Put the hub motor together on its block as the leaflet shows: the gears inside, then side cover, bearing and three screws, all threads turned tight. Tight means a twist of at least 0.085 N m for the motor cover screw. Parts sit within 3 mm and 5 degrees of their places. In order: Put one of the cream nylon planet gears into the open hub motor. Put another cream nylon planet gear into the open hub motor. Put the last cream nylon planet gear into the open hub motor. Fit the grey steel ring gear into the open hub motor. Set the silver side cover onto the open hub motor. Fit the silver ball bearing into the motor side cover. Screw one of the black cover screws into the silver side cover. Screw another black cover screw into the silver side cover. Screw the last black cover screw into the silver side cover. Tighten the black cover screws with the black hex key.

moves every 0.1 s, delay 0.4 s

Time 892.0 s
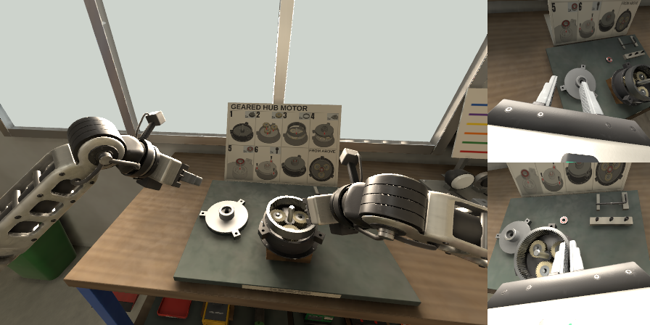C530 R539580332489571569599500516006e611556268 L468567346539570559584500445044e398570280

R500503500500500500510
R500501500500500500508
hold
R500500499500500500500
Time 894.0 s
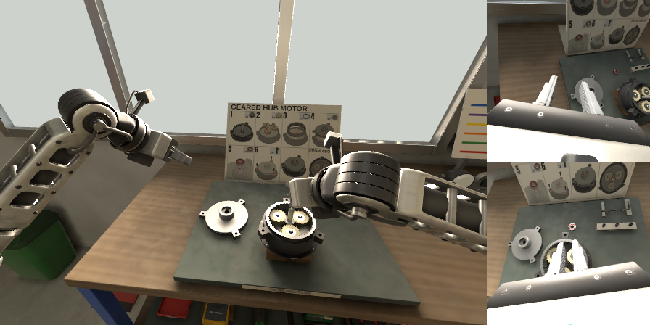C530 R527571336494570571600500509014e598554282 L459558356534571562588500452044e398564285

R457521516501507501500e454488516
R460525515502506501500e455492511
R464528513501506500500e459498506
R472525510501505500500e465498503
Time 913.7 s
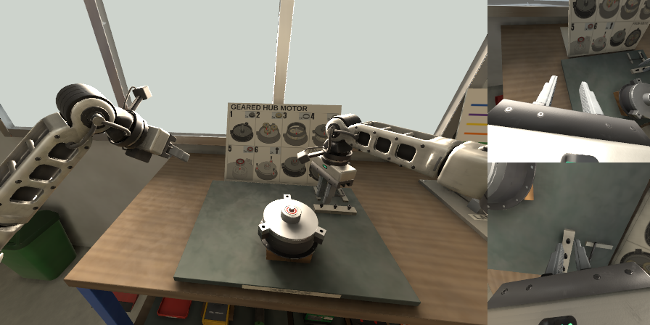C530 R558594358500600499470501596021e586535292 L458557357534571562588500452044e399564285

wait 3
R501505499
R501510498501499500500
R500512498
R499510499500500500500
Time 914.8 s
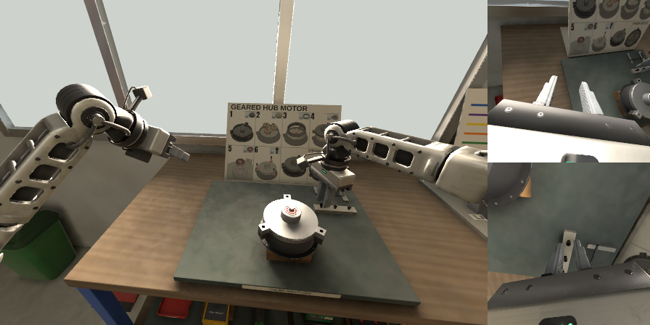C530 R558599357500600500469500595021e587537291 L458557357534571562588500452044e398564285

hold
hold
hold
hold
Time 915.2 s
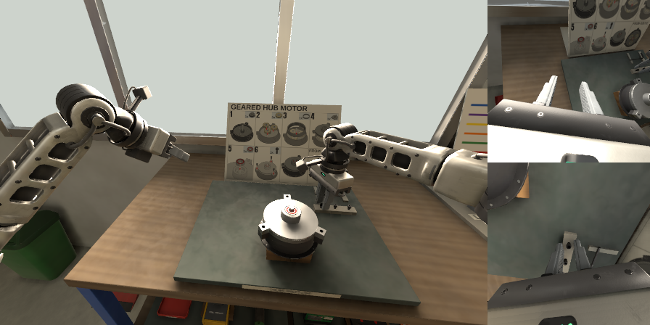C530 R558599357500600500469500595009e587537291 L458557357534571562588500452044e399564285

R500495500
R500489500500499500500
R498481499500496500500
R494474498500493500500
R488471496500489500500
R483473493500485500500
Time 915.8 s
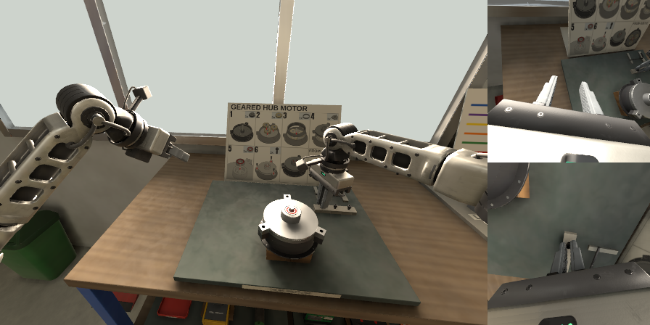C530 R558598357500600500469500595008e587536291 L458557357534571562588500452044e399564285

R479477492500483500500
R477481492499483500500
R477484492499483500500
R477486492500483500500
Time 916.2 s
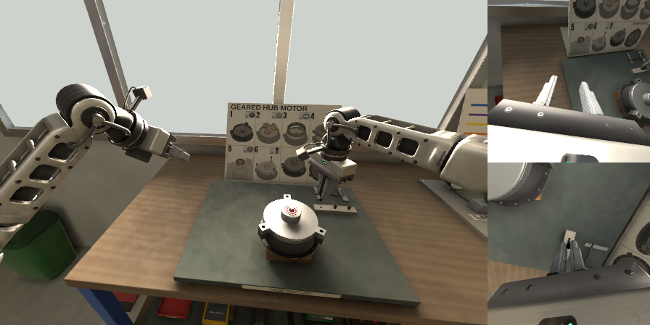C530 R554586356500600500456500590008e587531291 L458557357534571562588500452044e398564285

R476488491500483500500
R477490491500484500500
R477492491500484501500
R478494492500484501500
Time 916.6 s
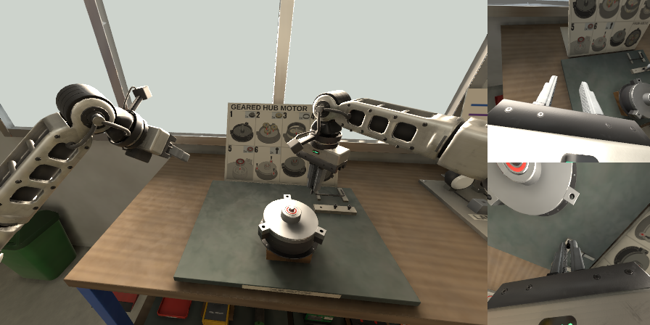C530 R544578352500600500434500575008e584527292 L458557357534571562588500452044e399564285

R481496493500487500500
R485499495500490500500
R491501497500493500500
R495503498500496500500
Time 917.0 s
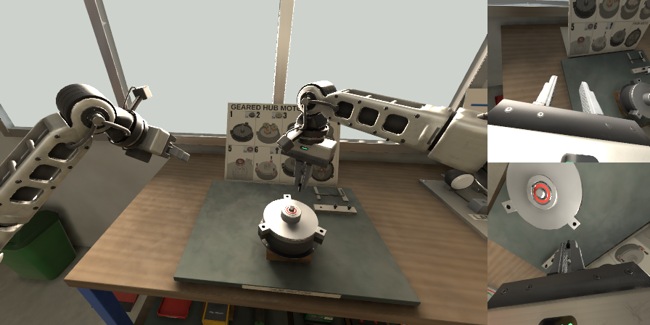C530 R534574348500600500417500556008e580525293 L458557357534571562588500452044e399564285

hold
hold
hold
hold
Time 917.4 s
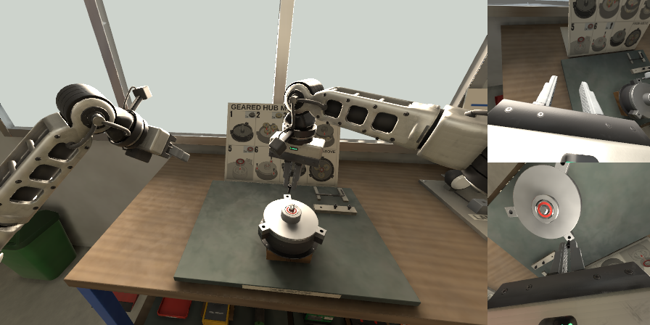C530 R529574346500600501410500544008e578525294 L458557357534571562588500452044e399564285

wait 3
R500501500
R500502500
R500504500
R500505500
R500505500
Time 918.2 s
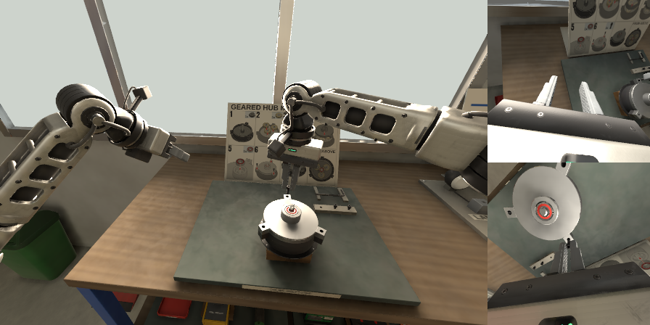C530 R528574346500600501410500544008e578526294 L458557357534571562588500452044e399564285

R500505500
R500505500
R500505500
R500505499
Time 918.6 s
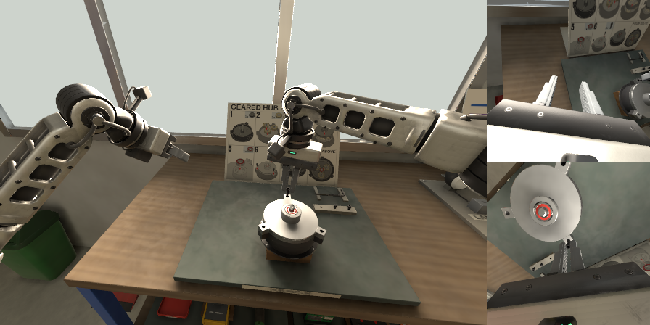C530 R528576346500600501410500544008e578526294 L458557357534571562588500452044e399564285

R500505499
R500505500
R500505500
R500504500
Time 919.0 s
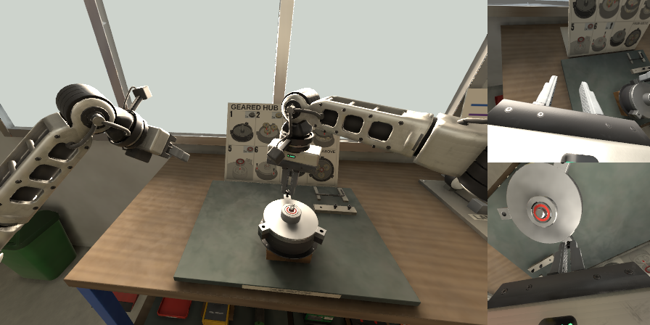C530 R528578346500600501410500544008e578528294 L458557357534571562588500452044e398564285

hold
hold
R500503500500522500500e501497499
R500503500500544500500
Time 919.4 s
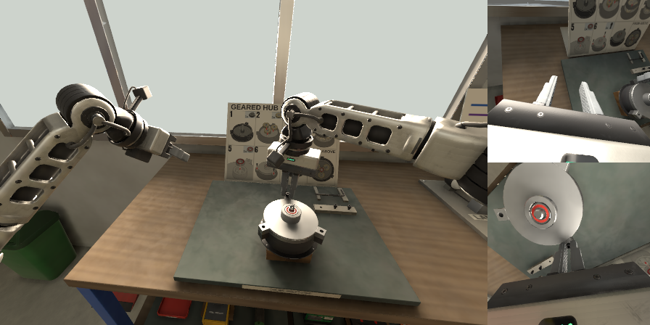C530 R528580346500600501410500544008e579528294 L458557357534571562588500452044e399564285

R500503500499551500500
R500503500500552501500
R500503500500552500500
R500503500500552500500
R500503500500553500500
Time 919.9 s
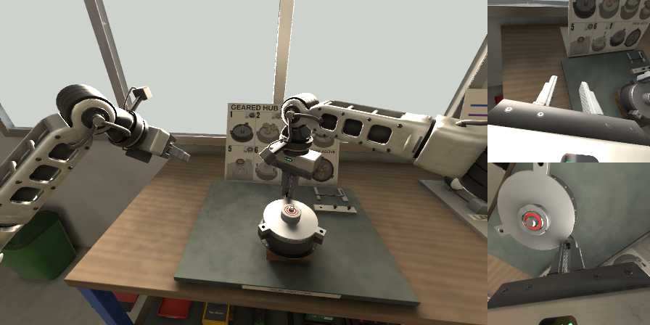C530 R528580346500600501436500577008e578527294 L458557357534571562588500452044e398564285

R500503500500553500500
R500503500500552500500
R500503500500552501500
R500503501500552500500
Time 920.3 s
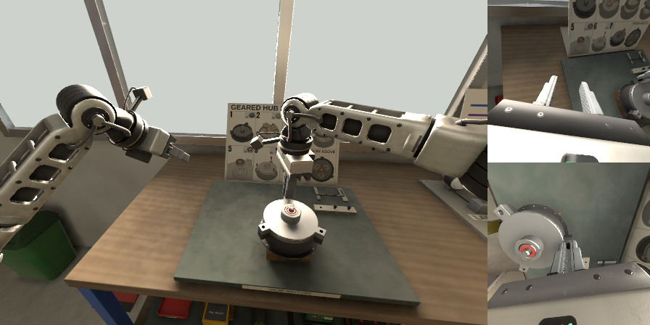C530 R528580346500600501509499600008e578527294 L458557357534571562588500452044e398564285

R500503501500552500500e498494500
R500503501500553500500
R500503501500553500500
R500503501500552500500
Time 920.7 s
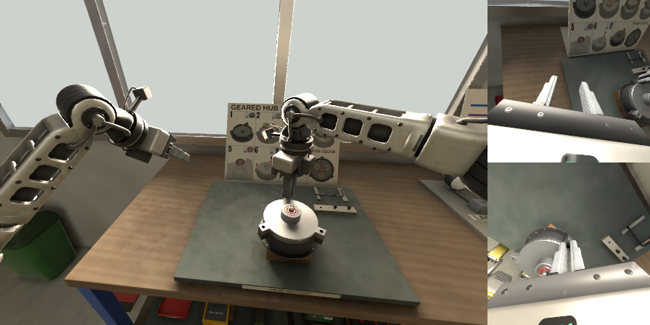C530 R528580346500600500578500563008e578526294 L458557357534571562588500452044e398564285

R500502501500552500500
R500502501500552500500
R500502501500552500500
R500502501500553500500
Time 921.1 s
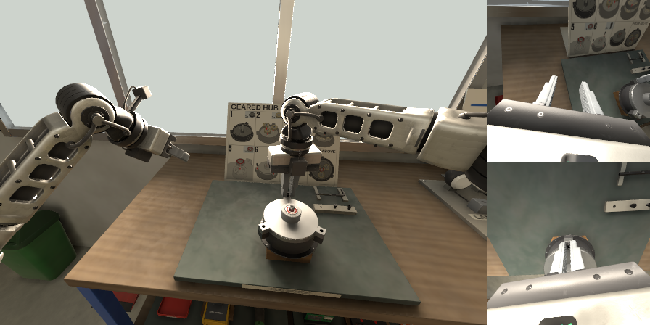C530 R528580346500600500598500479008e578524294 L458557357534571562588500452044e399564285

R500502501500553500500
R501502501500552500500
R501502500501552500500
R501502500500553500500
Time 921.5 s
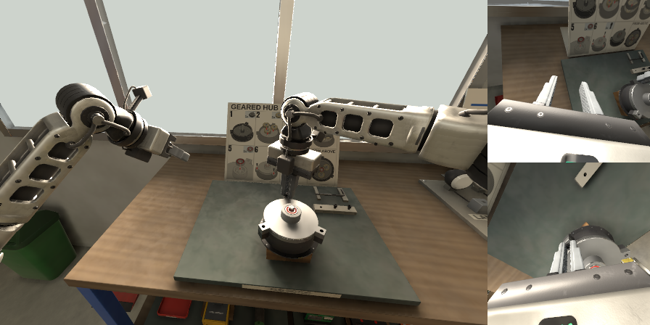C530 R528580346500600500562500421008e578523294 L458557357534571562588500452044e399564285

R501502500500549500510
R501502500500530500506
R500501500500510500500
hold
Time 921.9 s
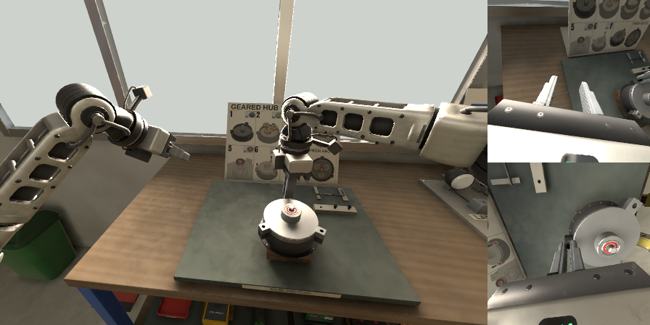C530 R528580346500600501487501401008e578522294 L458557357534571562588500452044e399564285

hold
hold
R500500500500477500500
R500500500500454500500
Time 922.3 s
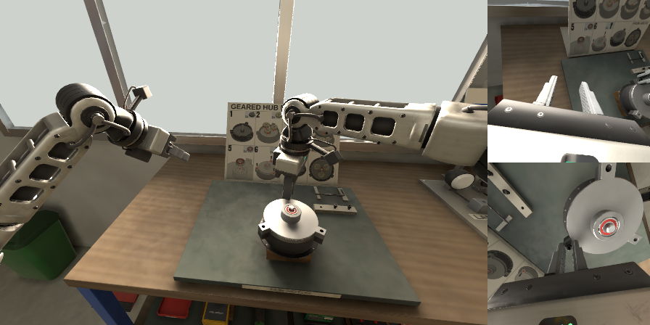C530 R528580346500600501452501412014e578521293 L458557357534571562588500452044e399564285

R500500500500447500500
R500500500500446499500
R500500500500446499500
R500500500500446500500
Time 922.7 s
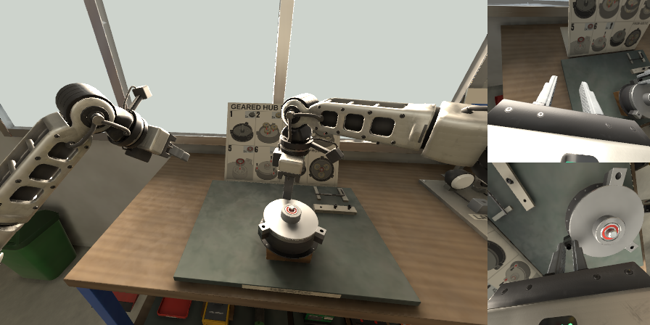C530 R528580346500600501485500401014e578522294 L458557357534571562588500452044e399564285

R500500500500446500500
R500501500500446500500
R499500500500446500500
R500500501500446500500
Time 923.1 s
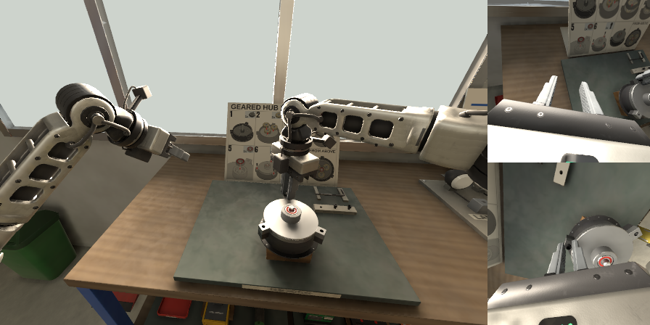C530 R528580346500600500563500422014e578524294 L458557357534571562588500452044e399564285

R500500500500446500500
R500500500500446500500
R500500500500446500500
R500500500500446500500
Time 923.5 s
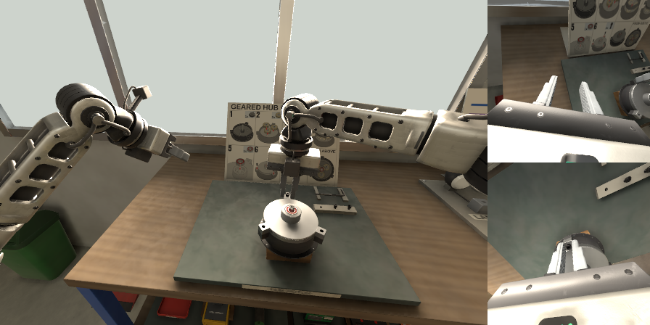C530 R528580346500600500600500493014e578525294 L458557357534571562588500452044e399564285

R500500500500445500500e501498499
R500500500500445500500
R500500500501446500500
R500501500500446500500
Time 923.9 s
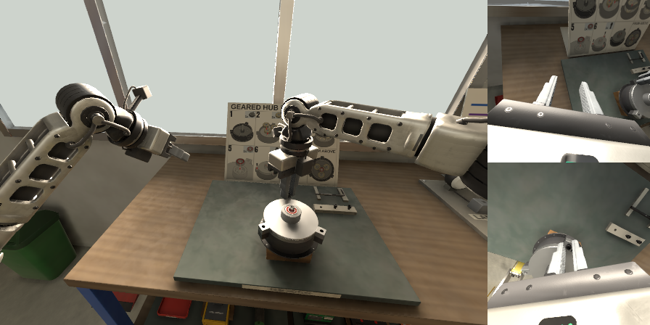C530 R528580346500600500572500569014e578527294 L458557357534571562588500452044e399564285

R500500500500446500500
R500500500500446500500
R500500500500446500500
R500500500500446500500
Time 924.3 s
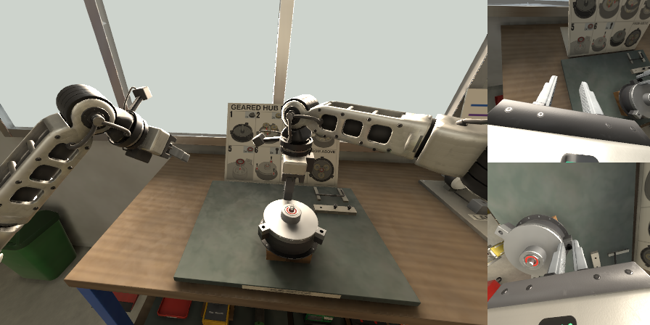C530 R528581346500600500497500600014e579527294 L458557357534571562588500452044e399564285

R500500500500446499500
R500500500500446499500
R500500500500446500500
R500500500500446500500
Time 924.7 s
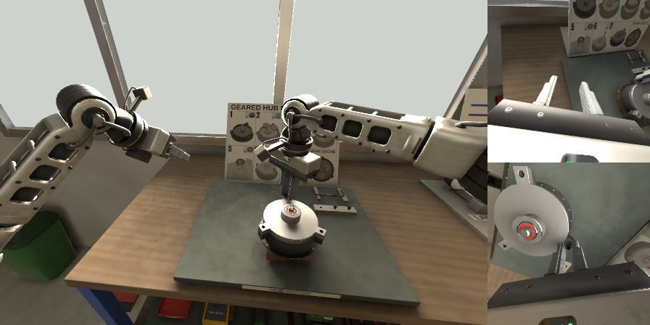C530 R528581346500600500424500565014e579528294 L458557357534571562588500452044e398564285

R500500500500446500500
R500500500500450500500
R500500500500469500500
R500500500500489500500
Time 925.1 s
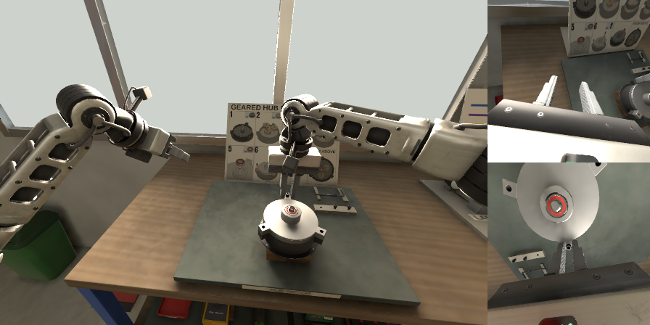C530 R528581346500600500401500488014e579529294 L458557357534571562588500452044e398564285

hold
R500500500500500500486
hold
hold
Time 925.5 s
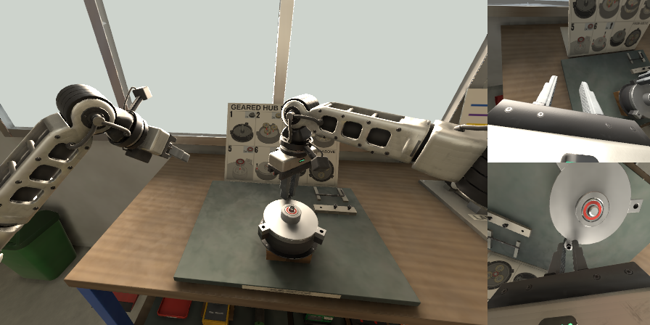C530 R528581346500600500418500443014e579529294 L458557357534571562588500452044e398564285

hold
R500500500500504500500
R500500500500524500500
R500500500500544500500
R500500500500552500500
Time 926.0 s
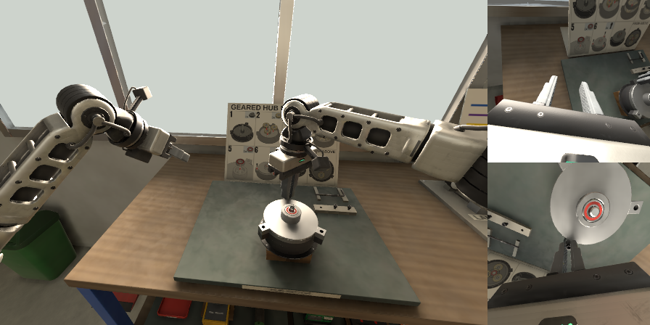C530 R528581346500600500418500442009e579529294 L458557357534571562588500452044e398564285

R500500500500554500500
R500500500500554500500e499495500
R500500500500554500500
R500500500500554500500
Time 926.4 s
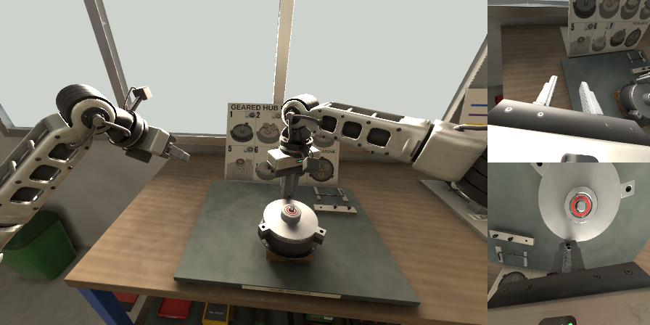C530 R528581346500600500400500495009e579529294 L458557357534571562588500452044e398564285

R500500500500554500500
R500500500500555500500
R500500500500555500500
R500500500500554500500
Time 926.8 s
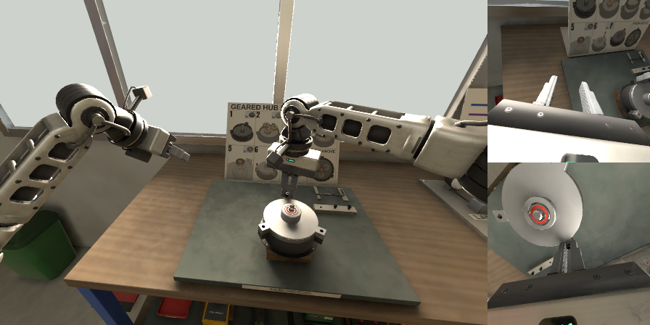C530 R528580346500600500422500562009e578527294 L458557357534571562588500452044e399564285

R500500500500554500500
R500500500500554500500
R500500500500554500500
R500500500500554500500
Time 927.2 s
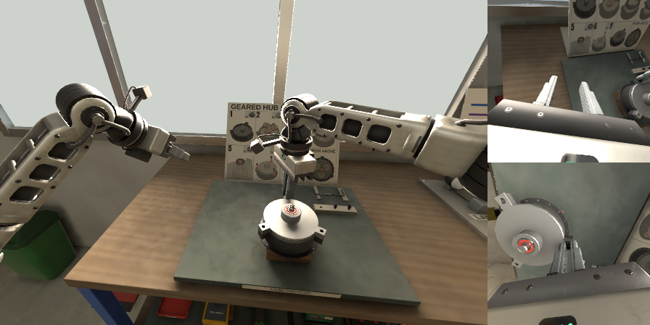C530 R528580346500600500494500600009e578527294 L458557357534571562588500452044e399564285

R500500500500555500500
R500500500500555500500e500494499
R500500500500554500500
R500500500500554500500
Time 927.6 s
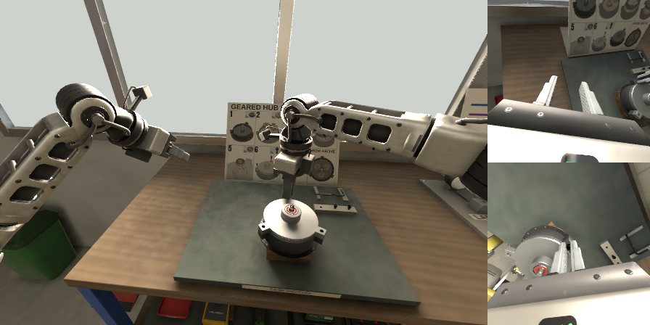C530 R528580346500600500570500572009e578526294 L458557357534571562588500452044e399564285

R500500500500554500500
R500500500500554500500
R500500500500554500500
R500499500500555500500
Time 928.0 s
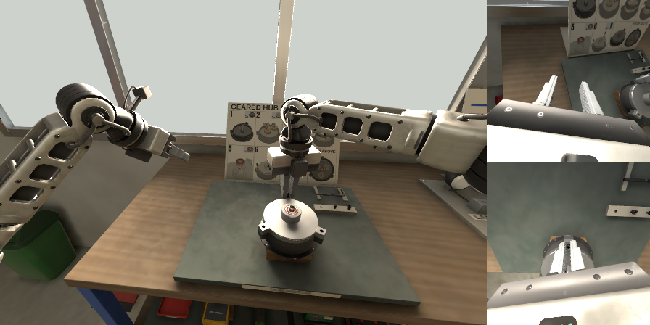C530 R528580346500600500600500496009e578525294 L458557357534571562588500452044e399564285

R500499500500555500500
R500499500500554500500
R500499500500554500500
R500499500500554500500
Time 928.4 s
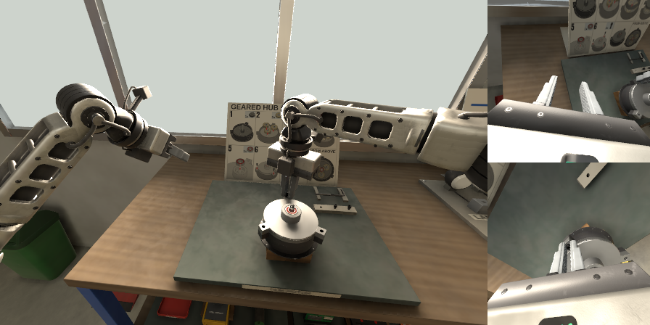C530 R528580346500600500564500424009e578524294 L458557357534571562588500452044e399564285

R500499500501550500510
R500499500501531500505
R500500500500511500500
hold
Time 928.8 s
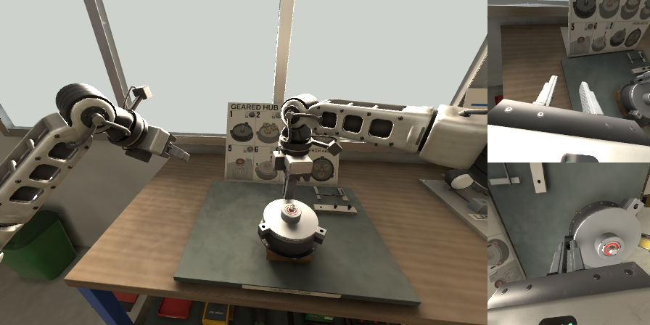C530 R528580346500600500486500401009e578522294 L458557357534571562588500452044e399564285

hold
hold
R500500500500478500500
R500500500500457500500
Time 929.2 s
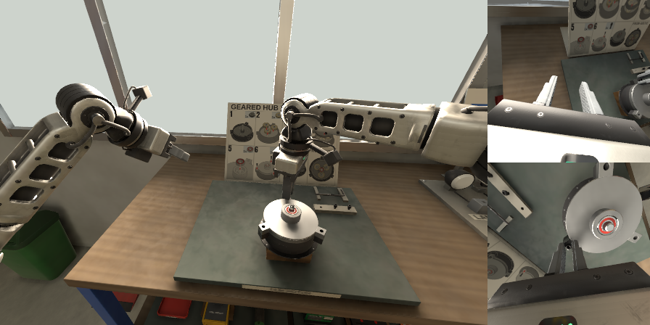C530 R528580346500600501450501413014e578522294 L458557357534571562588500452044e399564285

R501500500500450500500
R500500500500449500500
R500500500500449500500
R500500500500450499500
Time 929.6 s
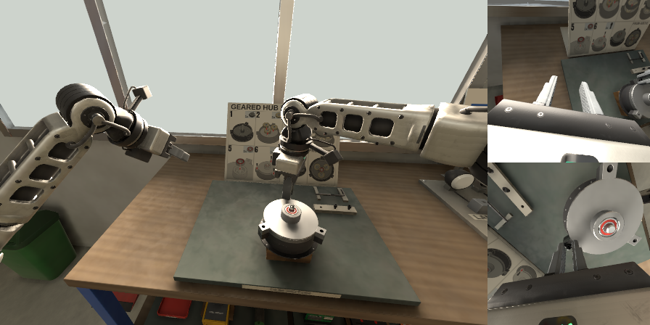C530 R528580346500600500481500402014e578523294 L458557357534571562588500452044e399564285

R500500500500450499500
R500500500500449500500
R500500500500449500500
R500500500500450500500
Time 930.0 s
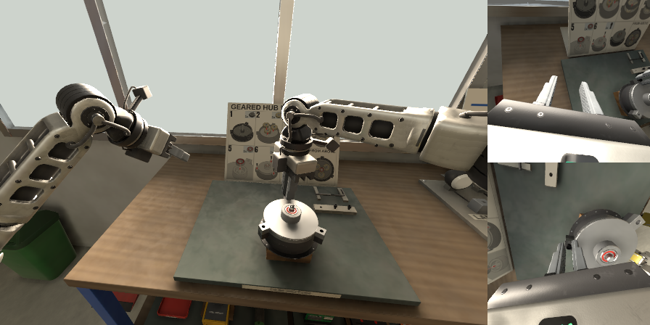C530 R528580346500600500555500416014e578524294 L458557357534571562588500452044e398564285

R500500500500450500500e500499500
R500500500500449500500
R500500500500449500500
R500500500500450500500
